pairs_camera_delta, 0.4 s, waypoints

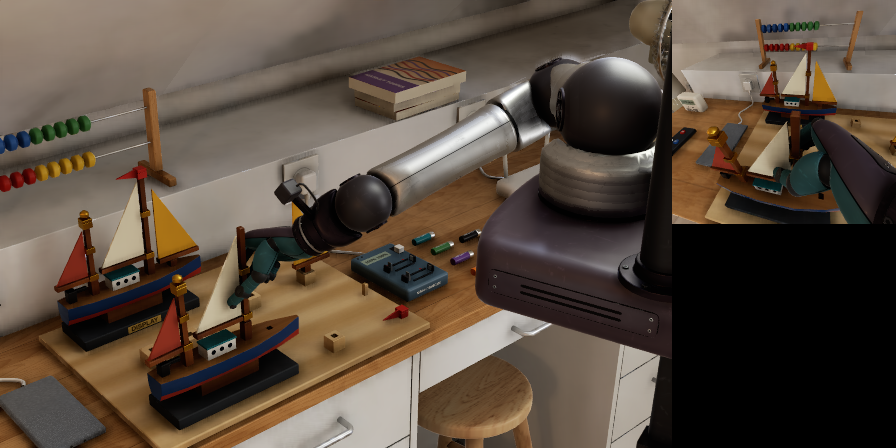R -147 101 1438, -52 85 1, -59 -37 72, 0, tips 15 39 124, 23 52 126, 6 53 125, -10 43 56, -22 41 51. Base. Camera 891, -1 -90 -45

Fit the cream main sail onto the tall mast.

position x=+0 y=+6 z=+3 rotation rx=-0.1 ry=-0.1 rz=+0.0 grip=+5 thumb thumb_x=+0 thumb_y=-4 thumb_z=+0 index index_x=+1 index_y=+5 index_z=+0 middle middle_x=+0 middle_y=+5 middle_z=+0 ring ring_x=+0 ring_y=+0 ring_z=+0 little little_x=+0 little_y=+0 little_z=+0 | base forward=+0 left=+0 turn_left=+0.0
